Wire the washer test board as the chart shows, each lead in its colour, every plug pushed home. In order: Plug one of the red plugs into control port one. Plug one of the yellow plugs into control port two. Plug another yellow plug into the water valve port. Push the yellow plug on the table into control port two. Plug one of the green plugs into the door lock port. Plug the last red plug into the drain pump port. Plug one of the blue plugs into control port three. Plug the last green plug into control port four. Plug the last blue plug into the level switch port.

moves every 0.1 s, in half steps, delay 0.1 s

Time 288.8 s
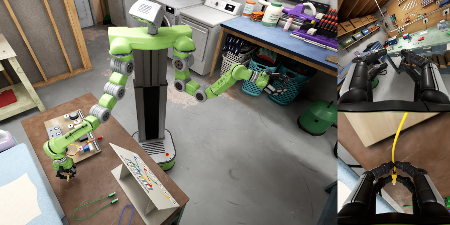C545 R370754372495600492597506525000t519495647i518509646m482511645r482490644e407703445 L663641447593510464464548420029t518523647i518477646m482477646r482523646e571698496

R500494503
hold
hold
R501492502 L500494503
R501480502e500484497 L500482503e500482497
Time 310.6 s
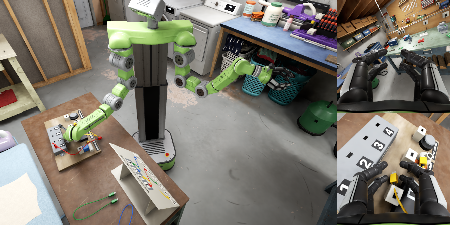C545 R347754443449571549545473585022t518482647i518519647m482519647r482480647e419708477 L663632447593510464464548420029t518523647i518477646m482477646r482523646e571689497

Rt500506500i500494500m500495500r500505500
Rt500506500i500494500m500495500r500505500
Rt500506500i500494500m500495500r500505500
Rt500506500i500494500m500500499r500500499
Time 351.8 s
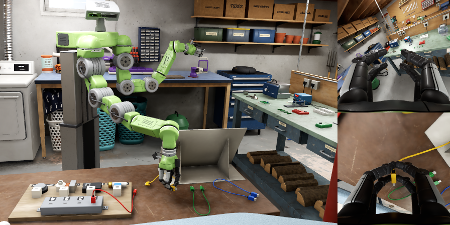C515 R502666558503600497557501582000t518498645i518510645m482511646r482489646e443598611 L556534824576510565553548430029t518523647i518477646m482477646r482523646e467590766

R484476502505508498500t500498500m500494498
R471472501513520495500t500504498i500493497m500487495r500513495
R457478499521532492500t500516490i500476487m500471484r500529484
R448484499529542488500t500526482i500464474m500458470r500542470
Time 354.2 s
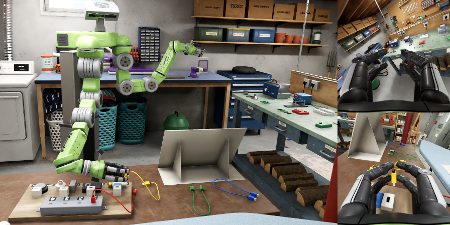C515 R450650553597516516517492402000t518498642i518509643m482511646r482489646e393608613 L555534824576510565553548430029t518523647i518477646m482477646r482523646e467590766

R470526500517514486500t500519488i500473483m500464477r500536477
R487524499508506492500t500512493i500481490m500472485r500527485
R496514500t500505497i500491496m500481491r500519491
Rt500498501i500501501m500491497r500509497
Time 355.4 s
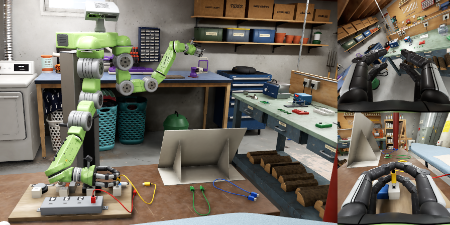C515 R446654553599508510510500401000t518500642i518509643m482510646r482489646e391611613 L556534824576510565553548430029t518523647i518477646m482477646r482523646e467590766

Rt500506496i500488494m500478489r500521489
Rt500499500i500497500m500488495r500512495
Rt500494502i500505503m500495498r500505499
hold
R499502502
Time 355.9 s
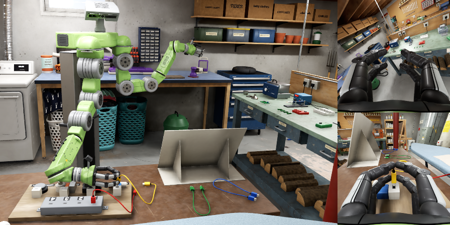C515 R446654553599508510510500401002t518495644i518512645m482512647r482488647e391611613 L556534824576510565553548430029t518523647i518477646m482477646r482523646e466590766

R501506503t500508497i500489495m500482492r500518492
R502504501499500497500t500521489i500471483m500467480r500534480
Rt500528482i500462473m500457469r500543469
Rt500520487i500471481m500462475r500538475
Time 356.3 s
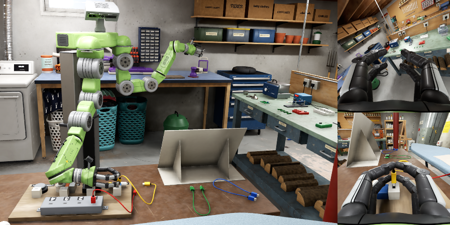C515 R446655553599507510510499401000t518499642i518509643m482511646r482489646e392612612 L556534824576510565553548430029t518523647i518477646m482477646r482523646e467590766

R499498502t500513492i500479488m500470483r500529483
Rt500506496i500488494m500479490r500521490
R497502501t500499500i500498500m500489496r500511496
R495504502501498498500t500495502i500505502m500495498r500505498
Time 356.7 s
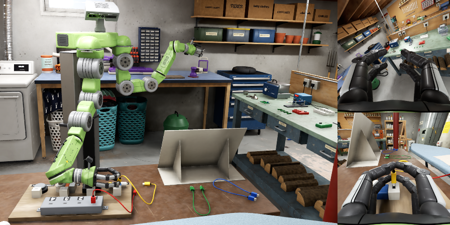C515 R446656553599507510510499401000t518498643i518510644m482511647r482488647e392612612 L556534824576510565553548430029t518523647i518477646m482477646r482523646e466590766

R495506502t500495502
R496508500501498498500t500497501
R494504499t500508496i500489495m500482492r500518492
R491500501t500521488i500471483m500466480r500533480
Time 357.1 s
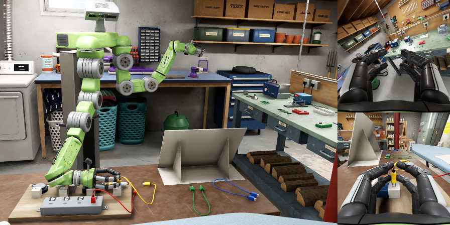C515 R445657553599506512512500401001t518495644i518512645m482512647r482488647e391612610 L556534824576510565553548430029t518523647i518477646m482477646r482523646e467590766

R488498502t500527482i500462473m500457469r500543469
R488498502t500520487i500471481m500463475r500538475
R491498501t500513492i500479488m500471483r500530483
R494500499t500506497i500488495m500479490r500521490
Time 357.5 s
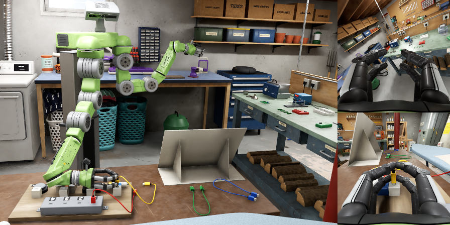C515 R444657553599506512512499401000t518500642i518509643m482510646r482489646e390612610 L556534824576510565553548430029t518523647i518477646m482477646r482523646e466590766

Rt500499500i500498500m500489496r500511496
Rt500494502i500505502m500495498r500505498
Rm500495498
Rt500497501
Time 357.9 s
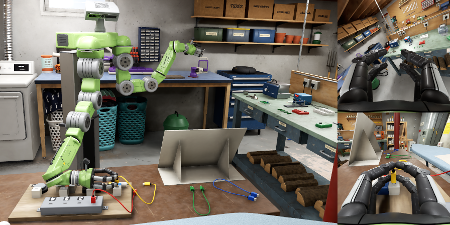C515 R444657553599506512512499401002t518495644i518512645m482511647r482487647e390612609 L556534824576510565553548430029t518523647i518477646m482477646r482523646e466590766

Rt500508496i500489495m500482491r500519491
R499500502498500504500t500521488i500471483m500467480r500534480
R499498502497500512500t500527482i500462474m500457469r500543469e505506524
R501498503498500519500t500521487i500470481m500462475r500538475
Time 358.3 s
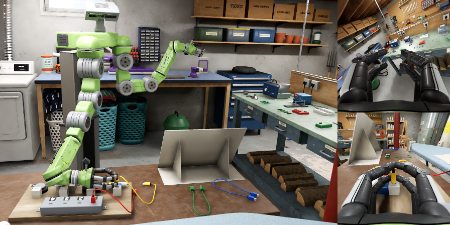C515 R444657553599510512512499401000t518499642i518509643m482510646r482489646e391612611 L556534824576510565553548430029t518523647i518477646m482477646r482523646e467590766

R502498501497500523500t500513492i500479488m500470483r500531483e508506532
R502498501498500521500t500506496i500488494m500479489r500522489
R499498502t500499500i500497500m500488495r500513495
Rt500495502i500505503m500495499r500505499
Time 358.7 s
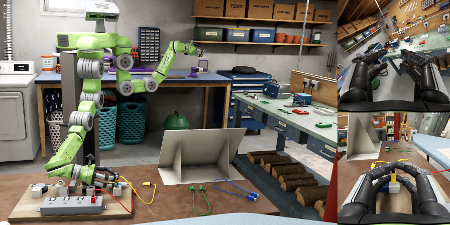C515 R445657553597523511512499401000t518498642i518510643m482511646r482488646e392613616 L556534824576510565553548430029t518523647i518477646m482477646r482523646e467590766

Rm500495498r500505498
Rt500498501i500502501m500492497r500507497
Rt500512493i500482490m500475487r500525487
Rt500524485i500466478m500462475r500539475
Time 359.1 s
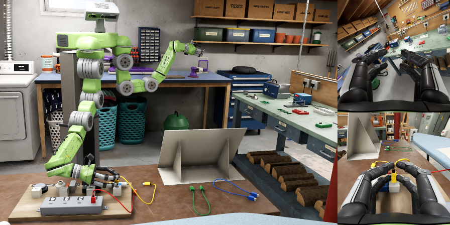C515 R444657553597523511512499401000t518498642i518509643m482511646r482488646e392613616 L556534824576510565553548430029t518523647i518477646m482477646r482523646e467590766

Rt500525483i500465474m500458469r500543469
R498504499t500518489i500474483m500464477r500536477
R500510500t500511493i500482490m500472484r500528485
R499518502t500504497i500491496m500481491r500519491
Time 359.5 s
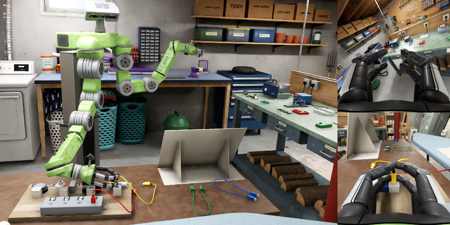C515 R444657553597522511512499401000t518499642i518509643m482510646r482489646e392613616 L556534824576510565553548430029t518523647i518477646m482477646r482523646e467590766

R499524502t500497501i500501501m500491497r500509497
R499528502t500494502i500506502m500495498r500505498
R498524499m500494498
R497518501499500502500t500502499i500497499m500488495r500512495
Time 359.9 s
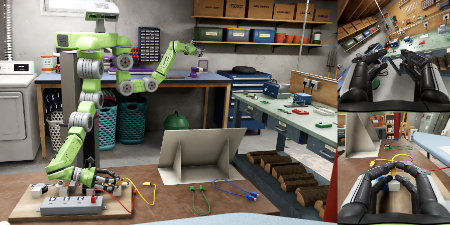C515 R445660552597522511512499401003t518494644i518513645m482508646r482488647e392613614 L556534824576510565553548430029t518523647i518477646m482477646r482523646e467590766

Rt500516491i500477488m500475485r500529484
R498514504t500527482i500463474m500463472r500541471
R498508499m500462472r500541471
R496500498t500517489i500475484m500468479r500534478
